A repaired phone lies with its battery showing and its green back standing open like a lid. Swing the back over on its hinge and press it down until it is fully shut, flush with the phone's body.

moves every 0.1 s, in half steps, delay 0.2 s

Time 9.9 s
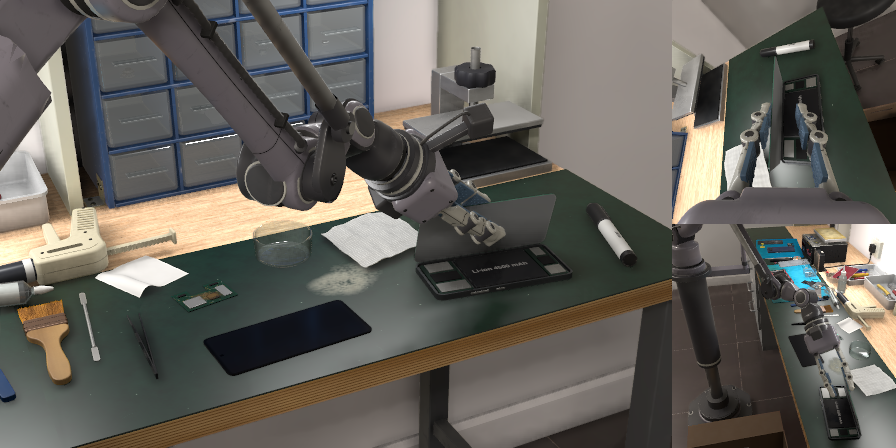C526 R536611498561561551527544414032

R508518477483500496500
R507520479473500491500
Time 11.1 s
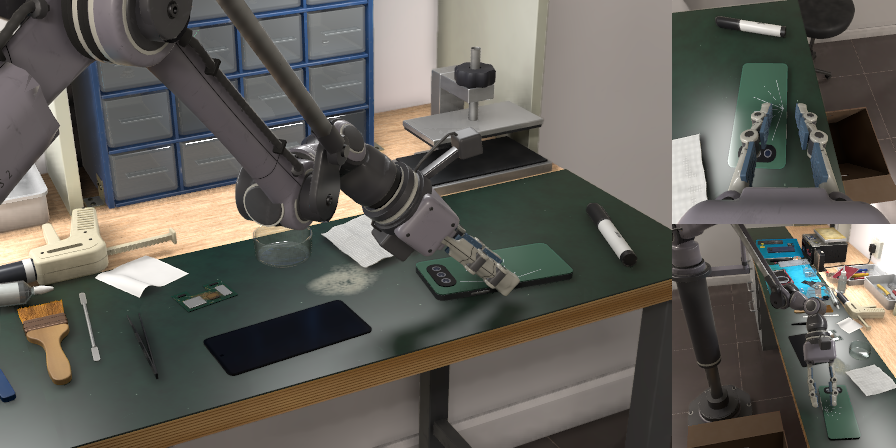C526 R539623489569567525531504405032

R500514498498502501500
hold
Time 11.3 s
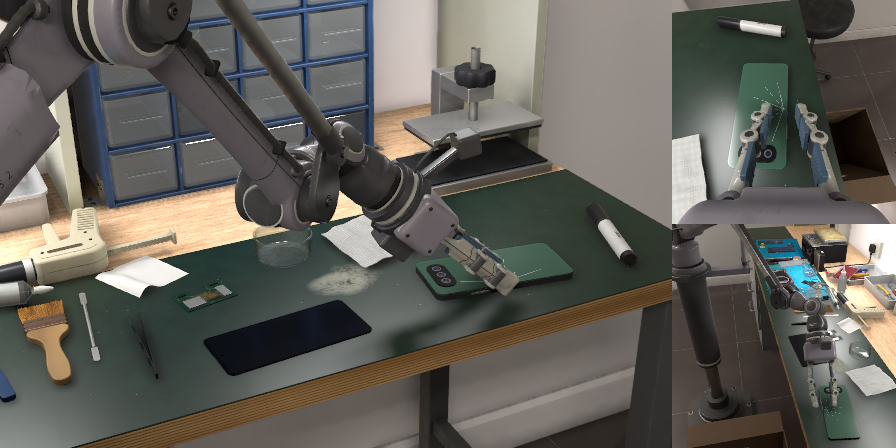C526 R539623489570567526531504405032

hold
R499492498
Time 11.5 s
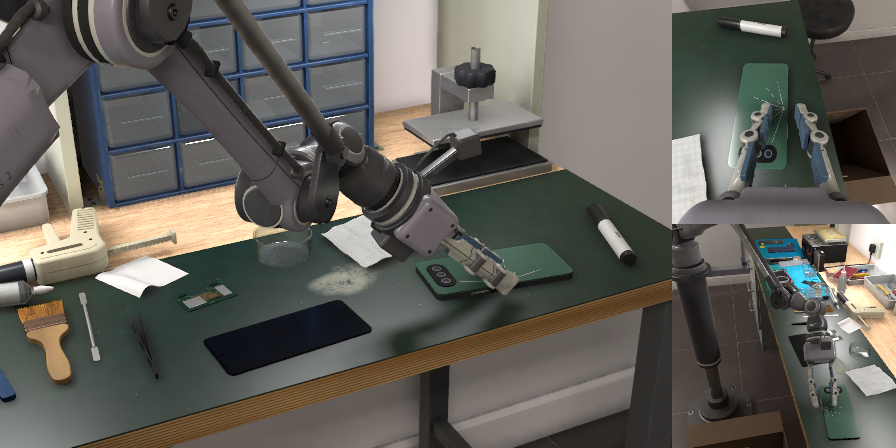C526 R539623489570567526531504405032

R495468497497500503540
R485438494498500501540
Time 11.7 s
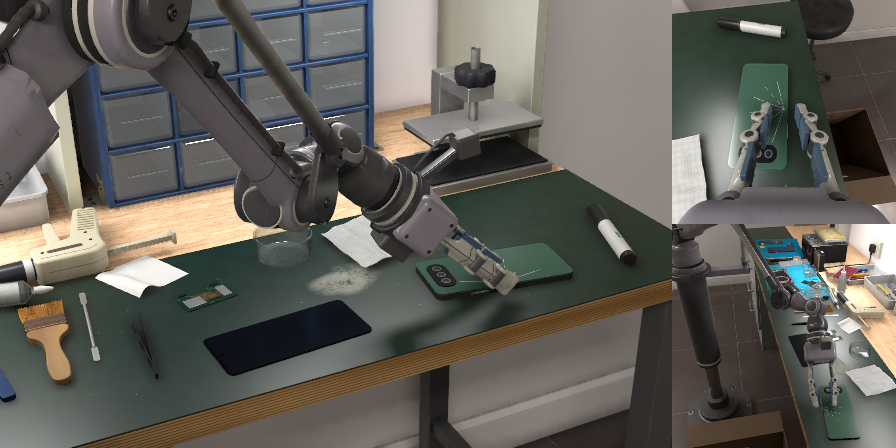C526 R539623490570567525531504405032

R469424490500500500540
R460430486500500500540
